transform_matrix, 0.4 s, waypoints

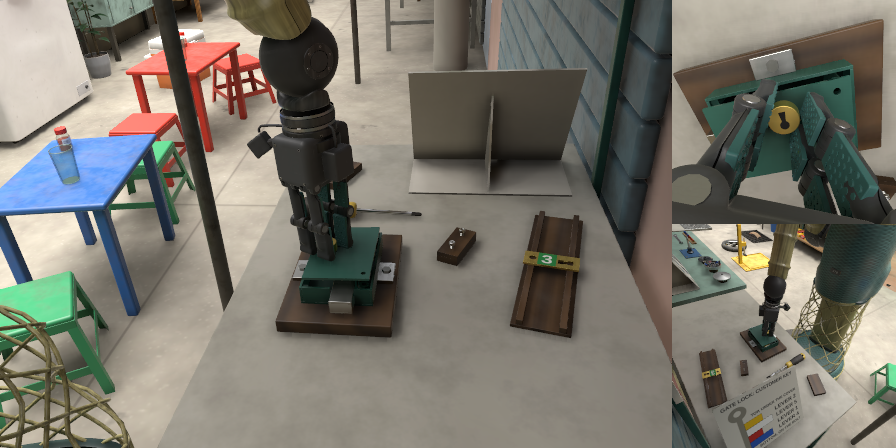R 656 -63 873, 4 -5 -100, 71 70 -1, 23. Camera 638 -699 1276, 4 85 -52, 99 -10 -8
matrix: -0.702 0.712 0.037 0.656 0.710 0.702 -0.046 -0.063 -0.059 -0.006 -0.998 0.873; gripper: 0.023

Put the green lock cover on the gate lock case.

matrix: -0.701 0.712 0.036 0.656 0.711 0.702 -0.048 -0.061 -0.059 -0.007 -0.998 0.866; gripper: 0.015
